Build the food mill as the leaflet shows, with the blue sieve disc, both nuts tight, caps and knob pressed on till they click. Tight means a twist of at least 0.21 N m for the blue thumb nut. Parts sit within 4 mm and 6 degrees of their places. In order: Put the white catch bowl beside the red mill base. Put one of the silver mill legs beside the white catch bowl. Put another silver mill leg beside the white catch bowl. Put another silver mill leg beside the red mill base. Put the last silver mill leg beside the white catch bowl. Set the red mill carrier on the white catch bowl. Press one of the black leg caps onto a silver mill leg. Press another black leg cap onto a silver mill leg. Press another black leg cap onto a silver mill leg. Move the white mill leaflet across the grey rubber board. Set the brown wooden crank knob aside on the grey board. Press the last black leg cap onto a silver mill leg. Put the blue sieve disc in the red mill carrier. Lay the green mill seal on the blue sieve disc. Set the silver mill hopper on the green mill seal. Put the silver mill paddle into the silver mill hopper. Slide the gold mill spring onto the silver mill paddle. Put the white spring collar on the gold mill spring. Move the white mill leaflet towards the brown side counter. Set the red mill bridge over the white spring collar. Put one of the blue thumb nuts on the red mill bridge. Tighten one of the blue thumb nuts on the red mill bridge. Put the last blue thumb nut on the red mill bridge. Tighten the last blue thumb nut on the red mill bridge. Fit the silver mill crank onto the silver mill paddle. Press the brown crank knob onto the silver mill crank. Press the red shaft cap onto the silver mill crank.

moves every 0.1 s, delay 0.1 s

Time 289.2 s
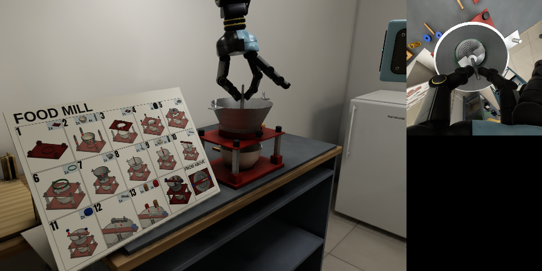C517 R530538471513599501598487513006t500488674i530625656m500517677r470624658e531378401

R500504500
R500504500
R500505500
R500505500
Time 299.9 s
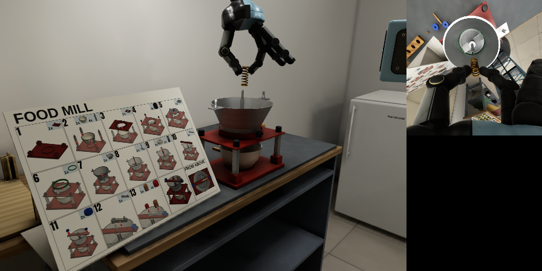C517 R531518470508599486599494513015t500482675i530622660m500520677r470623659e545366403

R498503504498500499500
R499503502
R499504501
R500504500
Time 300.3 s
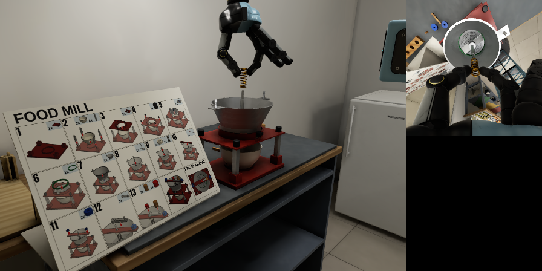C517 R530520472509598484599493514015t500482675i530622660m500520677r470623659e543368405

R500505500
R500505501
R501505500
R501505500
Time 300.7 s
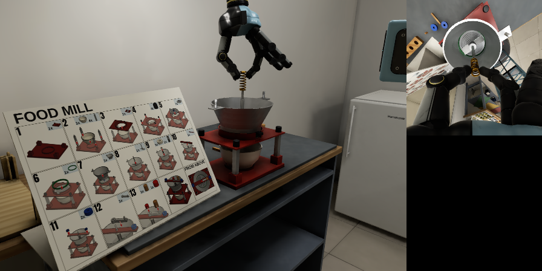C517 R530522472509598484599493513015t500482675i530622660m500520677r470623659e541370406

R500506500
R499506500
R500505500
R501505500
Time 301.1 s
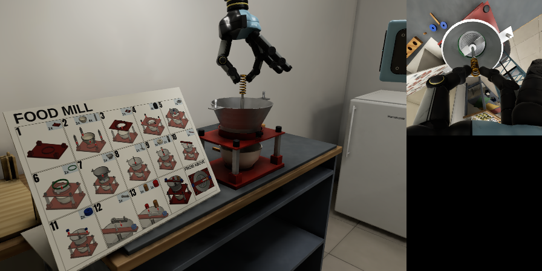C517 R530525472509598484599493514015t500482675i530622660m500520677r470623659e539371407

R500505500
R500505500
R500505500
R501506500
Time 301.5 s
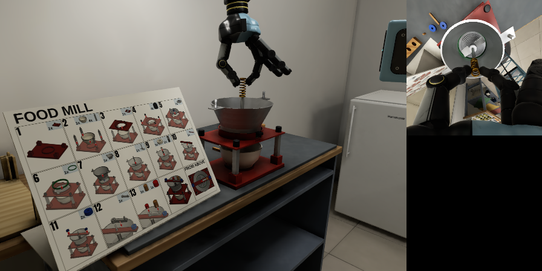C517 R530527472509598484599493513015t500482675i530622660m500520677r470623659e538372408

R500505500
R500503500
hold
hold
